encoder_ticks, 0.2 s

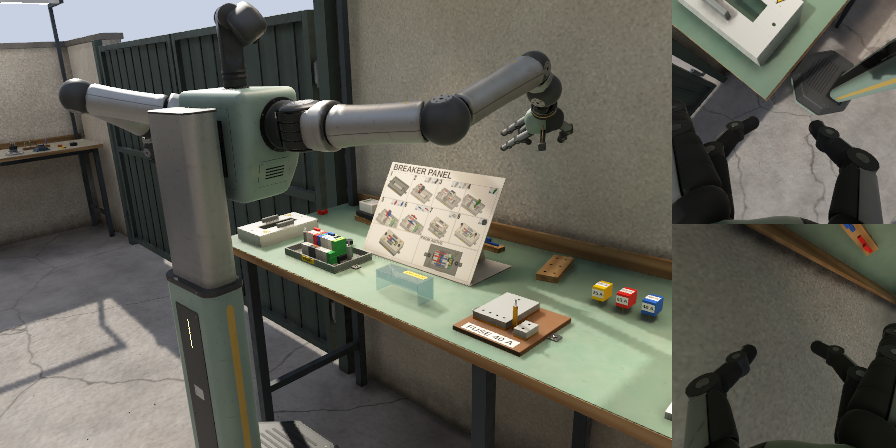R joints 97 81 -79 79 -59 19 -23, 645 -545 353, 72 32 -61, -45 89 -6, 63, tips 0 -42 144, 23 103 129, 0 39 146, -23 102 129. L joints 70 146 -99 133 -54 26 108, 126 457 134, 26 -40 -88, -86 -52 -2, 58, tips 0 39 145, 23 -103 129, 0 -37 147, -23 -103 129. Torso joints 795. Base. Camera -759 -1220 603, 65 70 -29, 72 -69 -6
3150,2975,1147,2946,1378,2261,1783,63,0,-42,144,23,103,129,0,39,146,-23,102,129,2845,3709,923,3557,1429,2345,3277,58,0,39,145,23,-103,129,0,-37,147,-23,-103,129,795,0,0,2048

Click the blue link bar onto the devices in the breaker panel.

3223,2945,1048,2948,1378,2257,1746,63,0,-42,145,23,104,129,0,39,146,-23,102,129,2844,3709,928,3557,1427,2348,3279,59,0,39,145,23,-102,129,0,-37,147,-23,-103,130,794,0,0,2048
